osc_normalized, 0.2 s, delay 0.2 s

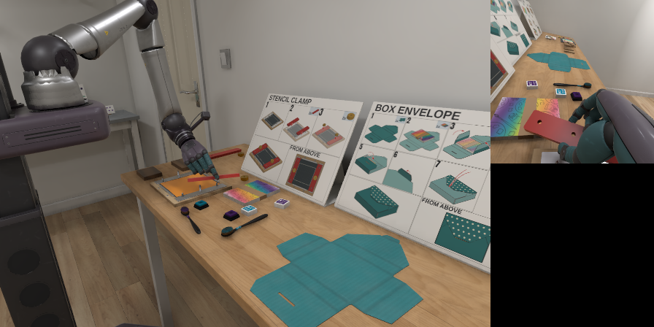R 427 -50 64, 34 -36 -87, -36 -90 23, 19, tips 16 23 124, 15 69 125, 7 45 64, -10 43 57, -22 42 52. Base. Camera -11 -924 419, 51 80 -32, 83 -55 -8

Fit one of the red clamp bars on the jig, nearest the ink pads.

[-0.062, -0.010, -0.001, 0.113, -0.078, 0.181, 0.92, 0.007, 0.014, 0.000, 0.002, -0.007, 0.000, 0.000, 0.000, 0.000, 0.000, 0.000, 0.000, 0.000, 0.000, 0.000, 0.000, 0.000, 0.000]
